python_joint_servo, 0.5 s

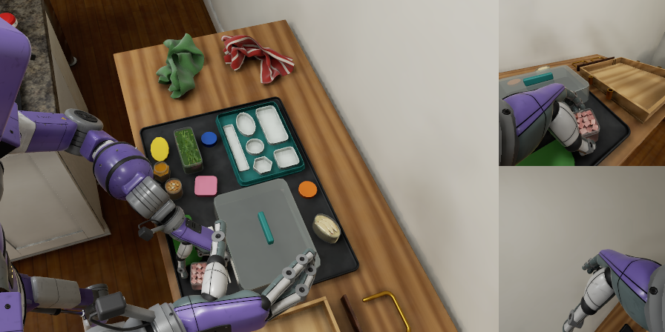R joints 68 68 -6 139 -128 67 -53, 461 -208 1378, 65 75 -13, 76 -64 7, 96, tips 15 -12 123, 21 106 124, 4 106 125, -13 107 122. L joints 49 31 -59 120 27 -60 66, 395 -62 905, -14 -50 -85, -97 26 0, 62, tips 15 -8 124, 24 -85 125, 7 -85 125, -10 -41 66. Torso joints 479. Base. Camera 361 -394 1897, 20 49 -85, 95 -32 4
right.servo_j([1.179, 1.194, -0.097, 2.427, -2.237, 1.174, -0.928])
right.gripper.move(0.096)
right.move_thumb(0.015, -0.012, 0.123)
right.move_index(0.021, 0.106, 0.124)
right.move_middle(0.004, 0.106, 0.125)
right.move_ring(-0.013, 0.107, 0.122)
left.servo_j([0.863, 0.539, -1.034, 2.088, 0.480, -1.048, 1.145])
left.gripper.move(0.062)
left.move_thumb(0.015, -0.008, 0.124)
left.move_index(0.024, -0.085, 0.125)
left.move_middle(0.007, -0.085, 0.125)
left.move_ring(-0.010, -0.041, 0.066)
torso.move(0.479)
base.move(0.000, 0.000, 0.000)

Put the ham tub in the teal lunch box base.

left.gripper.move(0.035)
left.move_thumb(0.015, -0.017, 0.124)
left.move_index(0.024, -0.076, 0.125)
left.move_middle(0.007, -0.076, 0.125)
